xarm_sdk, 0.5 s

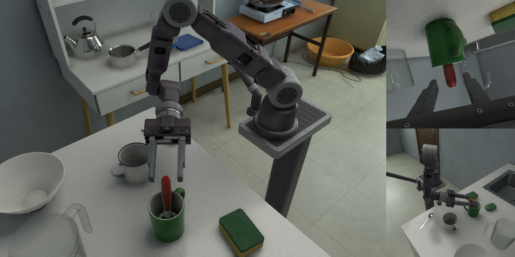R 485 0 134, 60 77 -22, -79 62 0, 52. Camera 722 407 669, -46 -60 -65, -78 62 -1
arm.set_servo_cartesian([485.4, 0.1, 133.5, -178.9, 77.2, -127.1])
arm.set_gripper_position(398)

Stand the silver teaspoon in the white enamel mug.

arm.set_servo_cartesian([455.0, -49.8, 155.2, -179.7, 59.6, -117.8])
